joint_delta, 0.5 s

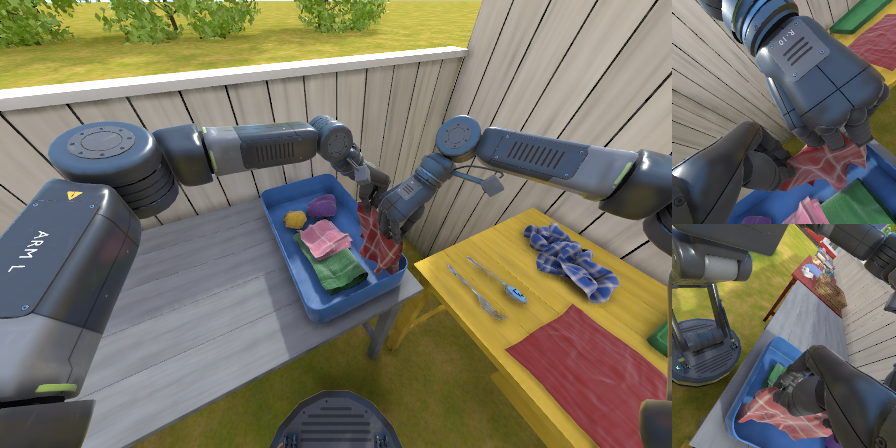R joints 104 44 -100 94 131 -74 -71, 431 -139 1004, 1 -3 -100, -41 91 -3, 0, tips 15 37 125, 22 50 126, 5 50 125, -13 48 122, -28 49 109. L joints 103 12 -101 75 106 -46 -6, 533 -91 1004, 0 -1 -100, -41 91 -1, 0, tips 17 -38 125, 22 -52 126, 3 -51 125, -13 -48 122, -28 -49 109. Torso joints 291. Base. Head 0 43. Camera 97 -2 1384, 70 0 -71, 0 -100 0

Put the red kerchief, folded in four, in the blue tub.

R464513483491458512467500t505539480i497480491m500490495r501498500l500500500 L456470478467485565491500t504461480i496523489m502511495r500500500l500500500 B500500500
